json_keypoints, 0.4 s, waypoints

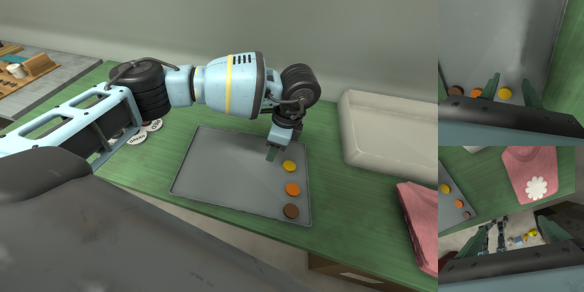R 394 -303 1083, 0 0 -100, 0 -100 0, 110. L 524 21 904, -1 1 -100, 100 2 -1, 47. Base. Head 25 52. Camera 178 32 1316, 56 26 -78, 42 -91 0
{"right": {"points": [394.2, -302.8, 1203.2, 394.2, -237.9, 1083.1, 394.2, -367.9, 1083.2]}, "left": {"points": [524.8, 19.9, 1023.9, 557.4, 21.3, 903.7, 490.6, 19.8, 904.1]}, "base": [0.0, 0.0, 0.000], "head": [0.435, 0.902]}

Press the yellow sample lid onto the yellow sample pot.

{"right": {"points": [394.4, -302.8, 1203.1, 394.4, -237.8, 1083.1, 394.3, -367.8, 1083.1]}, "left": {"points": [523.1, -41.6, 1008.7, 556.2, -41.6, 888.6, 489.4, -41.9, 888.8]}}
